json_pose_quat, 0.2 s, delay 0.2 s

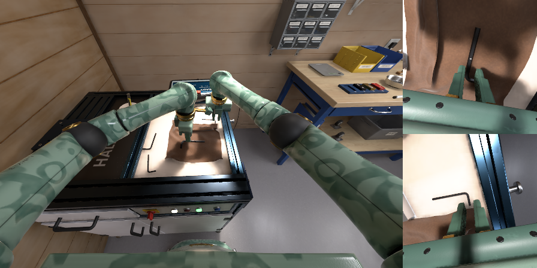R 643 -74 936, 16 0 -99, -3 -100 0, 15. L 516 57 938, 0 0 -100, -100 3 0, 18. Base. Head 0 49. Camera 139 0 1388, 66 0 -75, 0 -100 0
{"right": {"position": [0.643, -0.074, 0.936], "rotation": [0.000, -0.997, 0.015, -0.078], "gripper": 0.015}, "left": {"position": [0.516, 0.057, 0.938], "rotation": [0.001, -0.695, 0.719, 0.000], "gripper": 0.018}, "base": [0.000, 0.000, 0.000], "head": [0.000, 0.850]}

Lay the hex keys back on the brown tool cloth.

{"right": {"position": [0.642, -0.076, 0.936], "rotation": [0.000, -0.997, 0.019, -0.075]}, "left": {"position": [0.515, 0.056, 0.938], "rotation": [0.001, -0.695, 0.719, 0.001]}, "base": [0.001, -0.001, 0.001], "head": [0.002, 0.851]}
